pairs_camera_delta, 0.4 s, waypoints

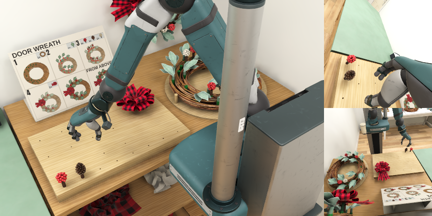R -242 93 1141, 5 69 72, -99 -5 12, 52, tips 15 13 125, 24 80 125, 6 81 125. Base. Camera 940, -3 -77 -64

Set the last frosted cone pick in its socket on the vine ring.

position x=-33 y=+65 z=-22 rotation rx=-0.9 ry=-5.0 rz=-3.4 thumb thumb_x=+0 thumb_y=+0 thumb_z=+0 index index_x=+0 index_y=+0 index_z=+0 middle middle_x=+0 middle_y=+0 middle_z=+0
